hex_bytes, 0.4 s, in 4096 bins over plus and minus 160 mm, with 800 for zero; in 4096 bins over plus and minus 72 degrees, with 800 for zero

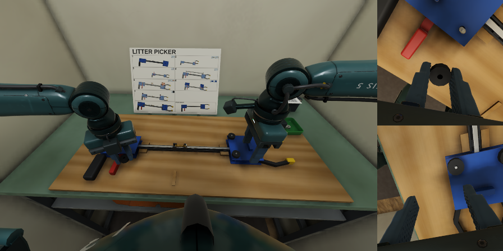R 177 322 246, 0 100 0, 2 0 100, 60. L -199 367 247, 0 100 0, 93 0 38, 26. Base. Head 2 43. Camera 441, 0 68 73, 100 0 0

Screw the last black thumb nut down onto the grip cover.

80080080080080080075197388575A7FE8032CCFFF800800800800800
